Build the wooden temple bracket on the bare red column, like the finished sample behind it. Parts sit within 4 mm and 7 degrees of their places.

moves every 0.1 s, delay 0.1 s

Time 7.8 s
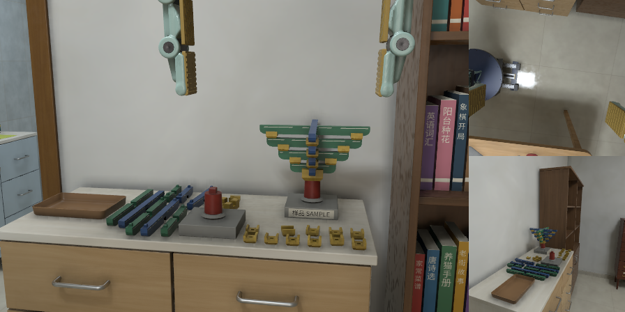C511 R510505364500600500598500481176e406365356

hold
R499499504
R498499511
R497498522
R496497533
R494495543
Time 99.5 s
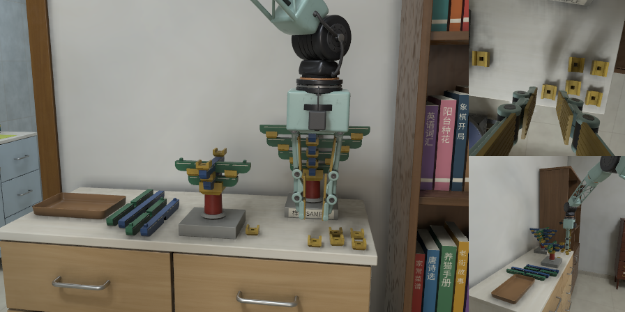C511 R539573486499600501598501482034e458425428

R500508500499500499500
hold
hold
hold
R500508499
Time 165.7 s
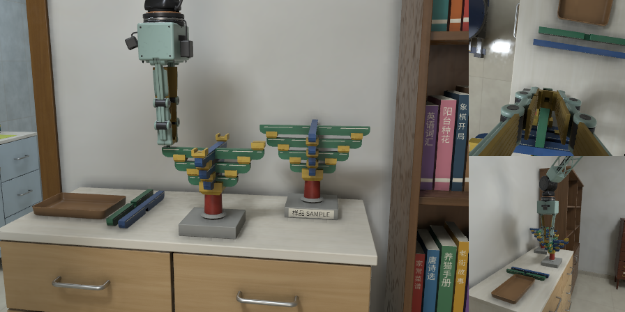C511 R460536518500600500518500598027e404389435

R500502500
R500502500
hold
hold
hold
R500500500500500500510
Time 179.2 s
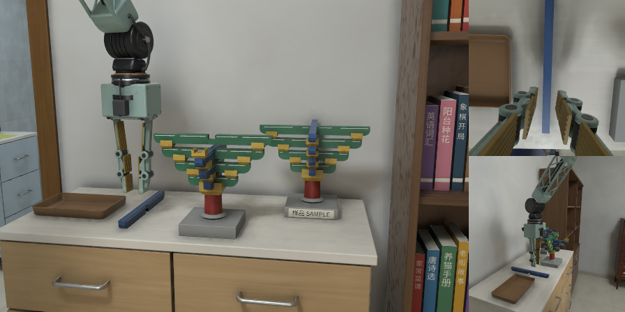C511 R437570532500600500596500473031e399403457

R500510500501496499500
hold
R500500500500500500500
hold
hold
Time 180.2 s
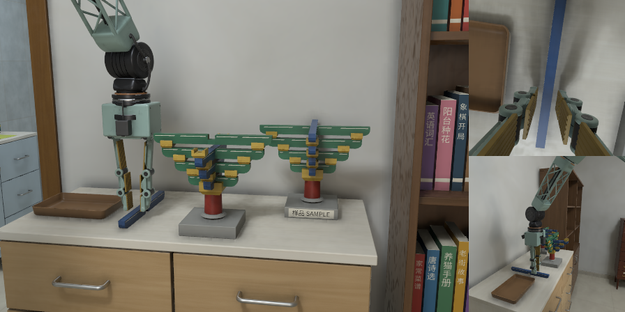C511 R437581532500600500598500480031e401409461

R500506500
hold
R500501500
hold
R500500500500499500469
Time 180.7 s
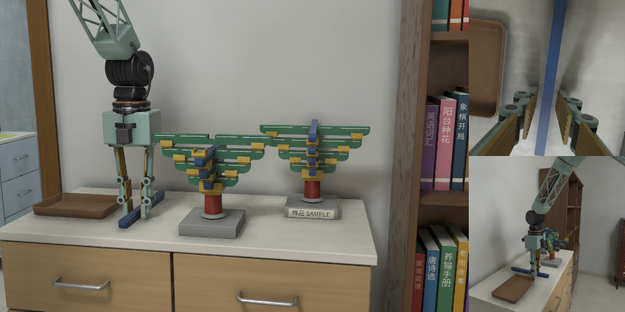C511 R437584532500600500598500480031e402411463

hold
R500500500500500500500
hold
hold
hold
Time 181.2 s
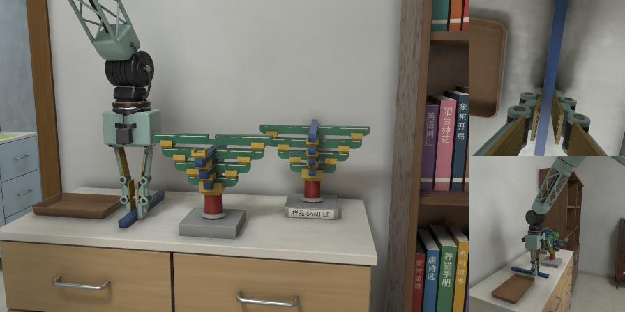C511 R437584532500600500598500481015e402411463

R500499500
R500493500
R499486500
R498475498
R498467497
R497458493
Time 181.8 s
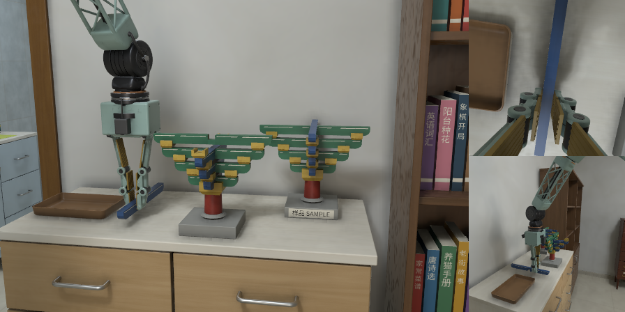C511 R436577532500600500598500481015e401407460

R497453490
R499450488
R501450487
R503452485
R506452484
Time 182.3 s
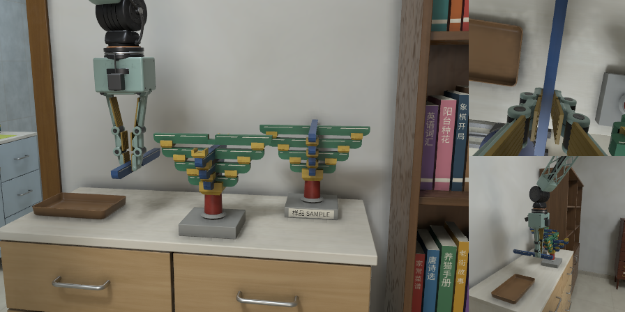C511 R436548525501600501598500481015e394389442

R510453483
R514455481
R519459478
R524463476
R531469476
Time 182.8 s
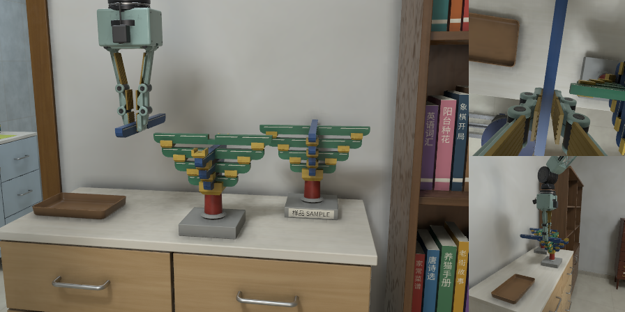C511 R443526515500600501598500481015e392381429

R537476476
R542486476
R545495477
R547505481
R547511486
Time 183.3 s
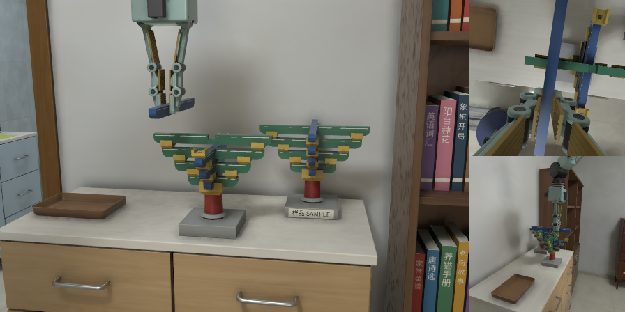C511 R465517503499600501598501481015e399378420

R541516493
R532518500
R521515505
R512510507
R505505505
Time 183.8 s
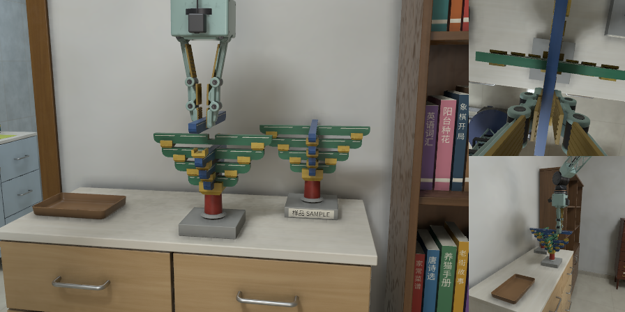C511 R482525501499600499598501481015e412386424

hold
hold
hold
R499504500
R499509500501500500500
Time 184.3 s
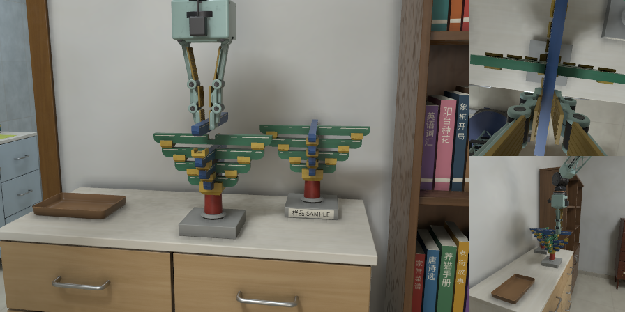C511 R483526502500600500598500481015e413387425

R500510500
R500508500
R500508500
R500509500
R500509501
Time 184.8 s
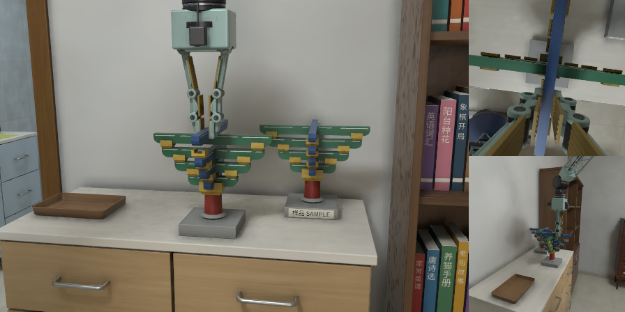C511 R483531502500600501598500481015e414388425

R500508500
R500506500
R500504500
hold
hold
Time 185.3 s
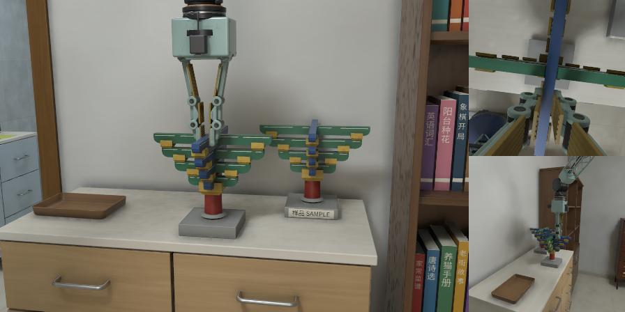C511 R483535502500600501598500481015e415389427

hold
R500500500500500500511
hold
hold
hold
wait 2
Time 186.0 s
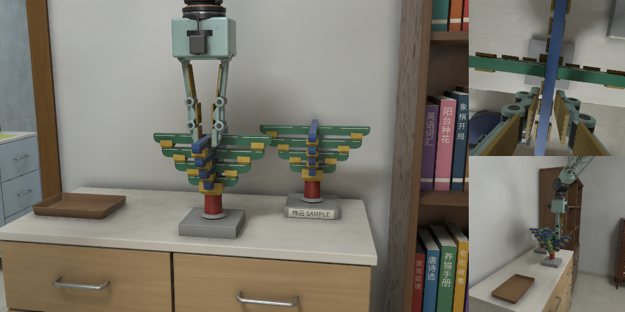C511 R483535502500600501598500481026e415389427

R500496500
R500490500
R500480499
R499470498
R498463491
R496460478
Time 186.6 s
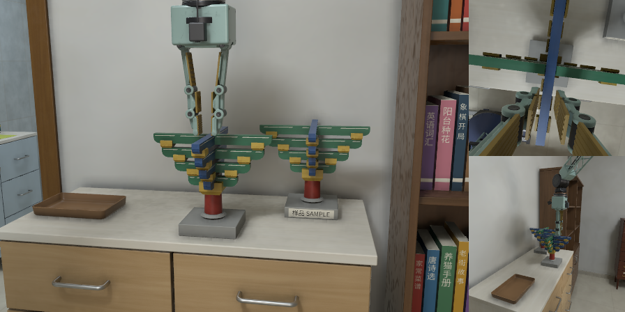C511 R483527502500600501598500481026e412386424

R494463466500500500540
R492468458500500501540
R491474459499500501540
R493479463499500501540
R494484472498500501540
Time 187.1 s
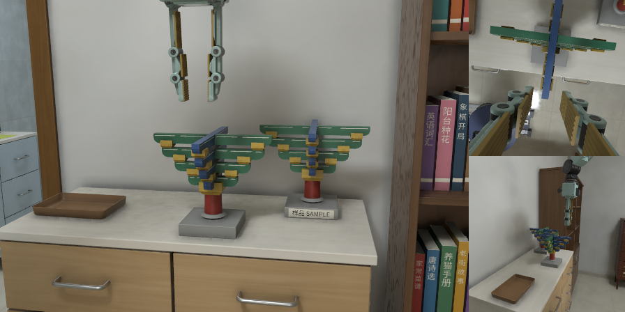C511 R480508484501600502598500481053e403374407

R497488481498500501540
R499493491498500501540
R499498496498500501540
R500500500499500500540
R500501501499500500540
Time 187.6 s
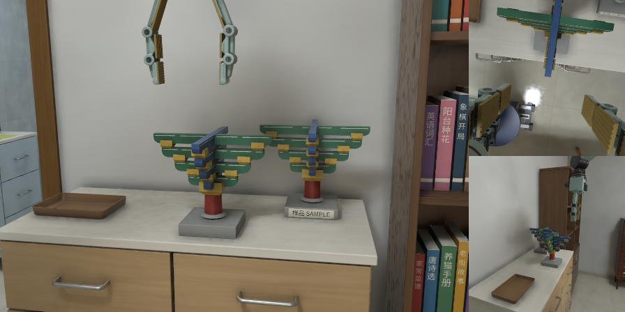C511 R478502475500600502598500481122e399370400

R500500500499500500540
hold
hold
hold
hold
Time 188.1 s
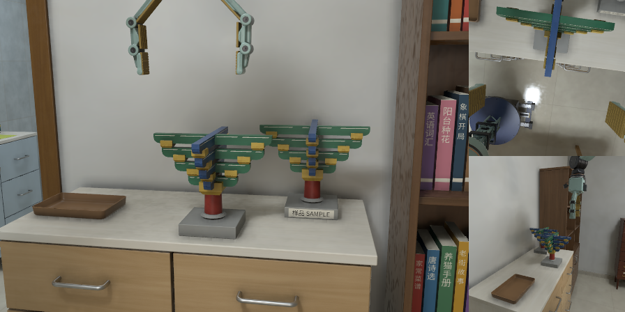C511 R478502475500600501598500481176e399370401

hold
hold
hold
hold
hold
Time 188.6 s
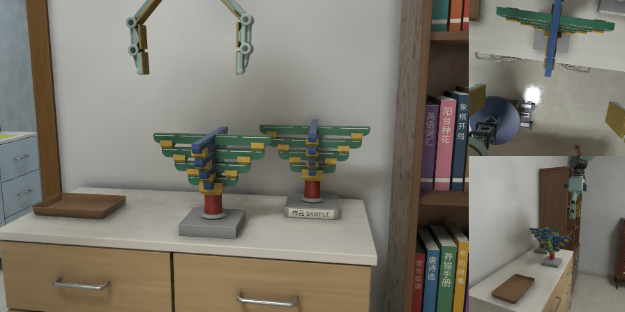C511 R478502475500600501598500481176e399370401

hold
hold
